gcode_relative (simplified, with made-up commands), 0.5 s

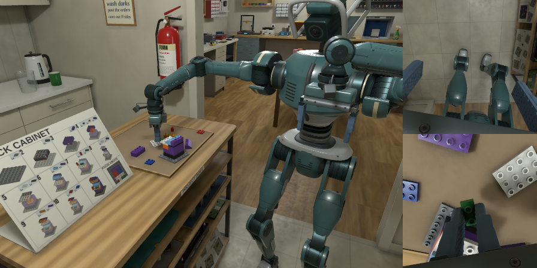R 397 -532 79, 0 -1 -100, -74 -68 0, 15. L 393 140 302, 0 0 -100, 0 -100 0, 110. Base. Camera 1107 321 613, -69 -58 -43, -64 77 -1

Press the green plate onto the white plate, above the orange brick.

T1 G91 G1 X0.4 Y9.3 Z26.7 A0.0 B0.2 C19.3 S0.0
